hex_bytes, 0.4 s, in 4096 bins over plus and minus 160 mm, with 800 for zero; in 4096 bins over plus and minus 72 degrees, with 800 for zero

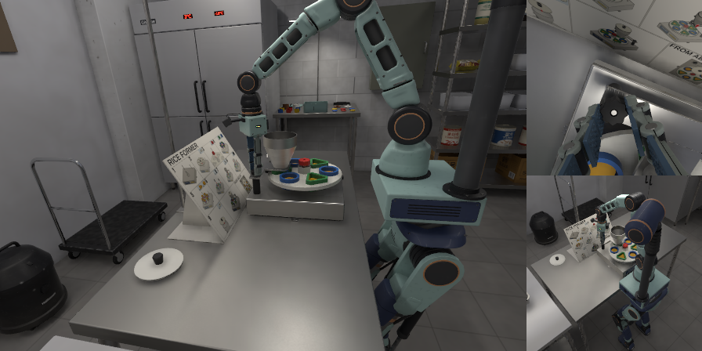R -45 335 888, 0 100 0, -43 0 90, 29. Base. Camera 502, -2 38 92, 100 6 0

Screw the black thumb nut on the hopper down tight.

8018028037F97FFCFEFF6800800800
